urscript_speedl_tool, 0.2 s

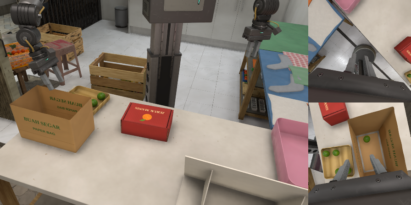R -387 537 879, 36 93 -10, -28 1 -96, 60. L 464 411 1013, 0 100 0, -96 0 -27, 22. Base. Camera 1533, 3 57 82, 100 -6 0

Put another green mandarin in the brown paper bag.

speedl(in_tool([0.034, -0.208, 0.053, -0.07, -0.13, -0.01]), a=5) # right
rq_move(115) # right
speedl(in_tool([0.000, 0.000, 0.000, 0.00, 0.00, 0.00]), a=5) # left
rq_move(203) # left
set_base([0.000, 0.000, 0.00])
